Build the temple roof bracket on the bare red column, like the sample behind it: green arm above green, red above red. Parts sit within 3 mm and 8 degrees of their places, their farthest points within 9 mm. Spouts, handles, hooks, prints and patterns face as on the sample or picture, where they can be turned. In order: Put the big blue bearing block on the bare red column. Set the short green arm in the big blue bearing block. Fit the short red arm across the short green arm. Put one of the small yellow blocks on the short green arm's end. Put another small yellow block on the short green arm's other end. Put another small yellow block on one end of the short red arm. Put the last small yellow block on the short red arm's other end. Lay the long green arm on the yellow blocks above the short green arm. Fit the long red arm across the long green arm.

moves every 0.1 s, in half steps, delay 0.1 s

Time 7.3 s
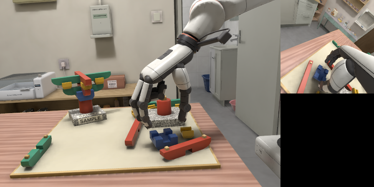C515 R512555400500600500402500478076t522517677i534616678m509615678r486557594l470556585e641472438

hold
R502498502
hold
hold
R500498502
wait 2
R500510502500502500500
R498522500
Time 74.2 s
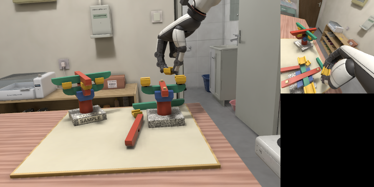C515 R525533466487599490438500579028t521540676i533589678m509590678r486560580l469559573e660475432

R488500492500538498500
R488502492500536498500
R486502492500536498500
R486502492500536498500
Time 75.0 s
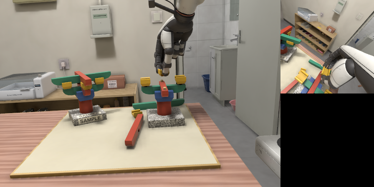C515 R519533463483599499490499600028t521540676i533589678m509590678r486560580l469559573e642472437

R493510495500520498500
R498508498500512498500
hold
Rt500511498i500495499m500496499r500501499
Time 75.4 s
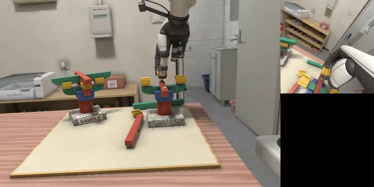C515 R518535462484599501503499600028t521540676i533589678m509590678r486560580l469559573e635472436

Rt500509498i500496499m500497499
hold
hold
R500500502502504502500
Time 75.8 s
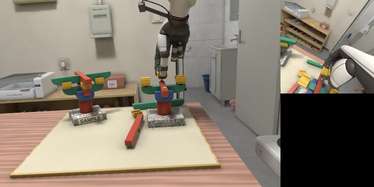C515 R518535462484599501503500600028t520540677i534589678m509591678r486561579l469559572e635472436

R500502502503508504500
R500504502503508504500
R502504502503504504500
R502506502502502502500
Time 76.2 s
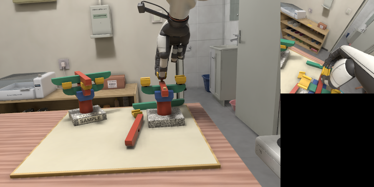C515 R518535463482598504508498600028t520540677i534589678m509591678r486561579l469559572e634472436

R502506502
R500506502
R502506500
hold
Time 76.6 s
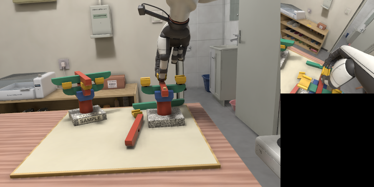C515 R518537463482598505508497600028t520540677i534589678m509591678r486561579l469559572e634472436

hold
R500500502
hold
hold
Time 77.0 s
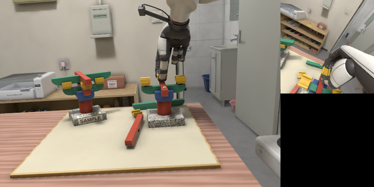C515 R518537463482598505508497600028t520540676i534589678m509591678r486561579l469559572e634472436

hold
Rt501504499i499497499m500498499
Rt500501500i500499500m500499500
Rt500499500i500501500m500501500
Rt500499500i500502500m500502500
R500498500t500498500i500503500m500503500
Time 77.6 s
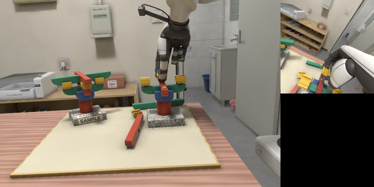C515 R518537463482598505508497600030t520539677i534590678m510591678r486561579l469559572e634472436

R500496500t500501500i500501500m500501500
Rt500496500i500506500m500506500r500499501l500499501
R500494502500498500500t501495500i500508500m500507500r500499505l501497504
R498490500500490500500t501496500m500505500r500498505l500498504
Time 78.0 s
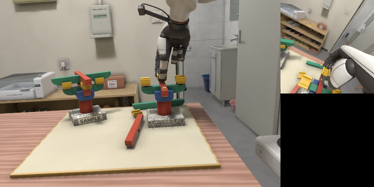C515 R518537463482598505508497600035t520537677i534593678m510595678r486560579l469559573e634472436

R494486501498482500500r500498510l501498507
R492484501498474500500
R488482502500468500500r500499506l501500504
R486482502500466500500r500500503l501500502
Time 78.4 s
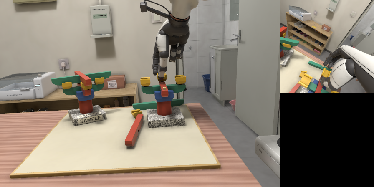C515 R516534463482598501496498600045t521533677i534600678m510600678r486557590l469556580e637472436

R484484503498464502500r500500503l500500503
R484484501498462502500l500500502
R484484501500462502500l501500502
R484490501500462502500
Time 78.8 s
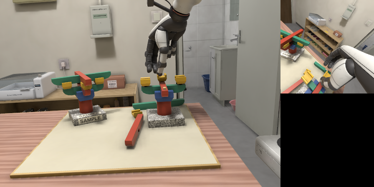C515 R513531463483598496468498595045t521533677i534600678m510600678r486557594l469556584e642472437

R484494503498464502500
R484496503498464502500
R484496501500462502500
R486498500500462502500
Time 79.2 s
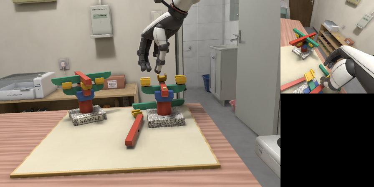C515 R509530462485598491443499582045t521533677i534600678m510600678r486557594l470556585e644472436

R486498502500464502500
R484498503498464502500
R484500501498464500500
R484500501500462500500
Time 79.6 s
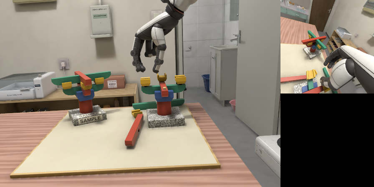C515 R506530462489599488422499562045t521533677i534600678m510600678r486557594l470556585e643472435

R484498501500462502500
R484498501498464502500
R484500501498464500500
R484502501500462500500
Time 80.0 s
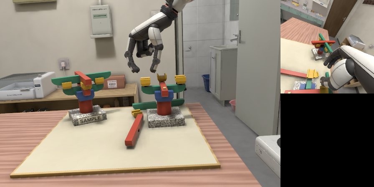C515 R502530462493599485407499537045t521533677i534600678m510600678r486557594l470556585e638472436

R486504500500464500500
R486518500498464500500
R486536500498462500500
R486556500500464500500
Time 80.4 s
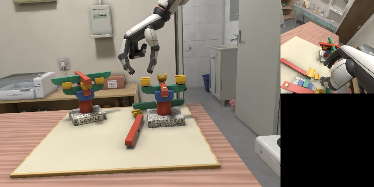C515 R499532462499599484400500509045t521533677i534600678m510600678r486557594l470556585e630472439

R486572500500464500500
R486582500498464500500
R486584500498464500500
R487578498500466500500
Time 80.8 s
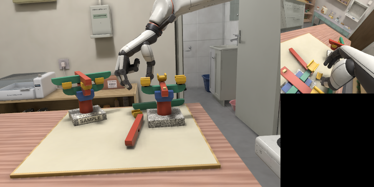C515 R495546462504599485402501481045t521533677i534600678m510600678r486557594l470556585e619473444

R490566500500472502500
R494544501500482502500
R498524500500490500500
R500508500
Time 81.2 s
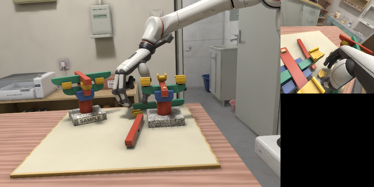C515 R493561462507599486408501460045t521533677i534600678m510600678r486557594l470556585e609477448

hold
hold
hold
R502512500
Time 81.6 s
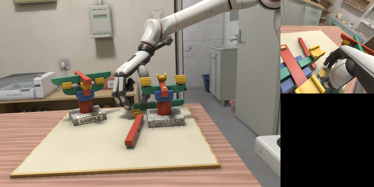C515 R492562462507599486409501459045t521533677i534600678m510600678r486557594l470556585e608477449

R504526499500498500500
R504534497
R502532500t500503500i500496500m499496500
R502522500t500505500i500494500m499494500
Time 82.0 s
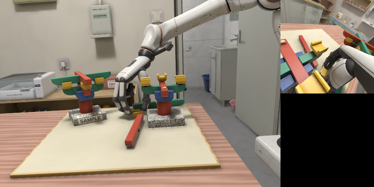C515 R493568461507599486409501458045t521533677i534600678m510600678r486557594l470556585e607478449

R502508500t500505500i500494500m500494500
Rt500505500i500494500m500494500
R504504501t500504500i500494500m500493499
Rt500500499i500498499m500493499
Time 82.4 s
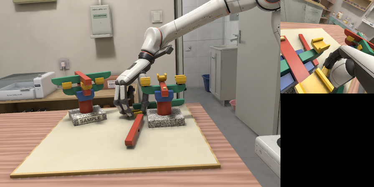C515 R492570461507599486409500458032t521539677i534592679m509594679r486557594l470556585e606478450

Rm500494499
Rm500495500
Rt500499500m500495500
R504500499t501503500i499499500m500498499r500500499
